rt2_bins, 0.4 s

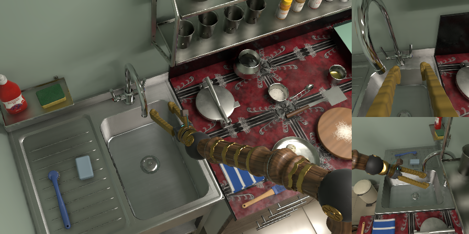R 936 332 999, 80 6 -60, 7 -100 0, 56. Camera 211 693 2584, 39 -22 -90, -39 -92 6

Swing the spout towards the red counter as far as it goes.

0 84 159 150 129 127 130 154
